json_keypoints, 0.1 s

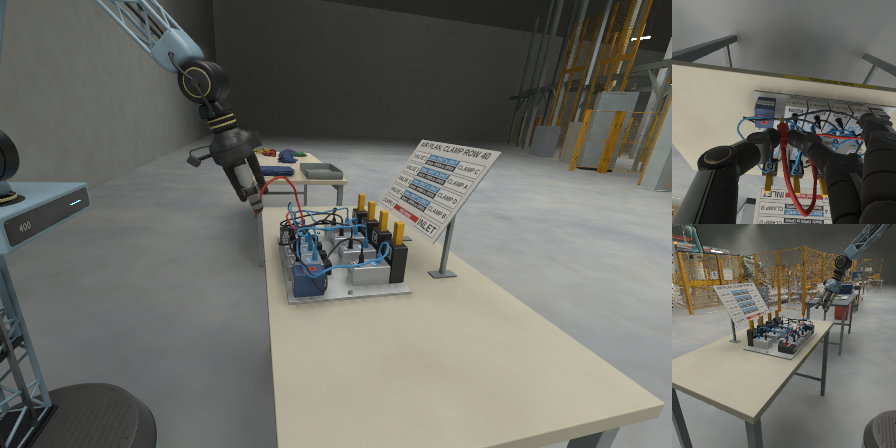R 671 -80 1105, 35 2 -94, -8 100 0, 5, tips 0 -16 175, 30 102 174, 0 13 178, -30 98 175. Base. Camera 681 -839 1309, 24 92 -32, 97 -23 5
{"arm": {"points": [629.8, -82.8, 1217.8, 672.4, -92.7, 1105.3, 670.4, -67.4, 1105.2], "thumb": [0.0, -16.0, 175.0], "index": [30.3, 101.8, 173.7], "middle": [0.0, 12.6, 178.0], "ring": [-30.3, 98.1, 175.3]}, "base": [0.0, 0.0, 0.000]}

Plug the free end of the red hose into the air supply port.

{"arm": {"points": [674.0, -105.3, 1212.2, 720.1, -106.3, 1101.0, 717.5, -86.4, 1101.6], "thumb": [0.0, 15.1, 158.2], "index": [30.3, 101.7, 173.7], "middle": [0.0, -34.5, 146.0], "ring": [-30.3, 98.3, 175.3]}}
